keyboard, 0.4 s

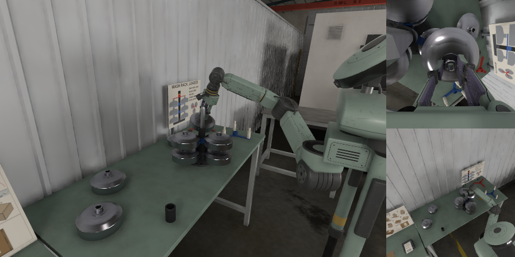R 72 329 1169, -19 91 36, -43 -41 80, 28. Base. Camera 568, 1 33 94, 100 -2 0

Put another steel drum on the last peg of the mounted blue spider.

> a2 f4 w1 k1 x13
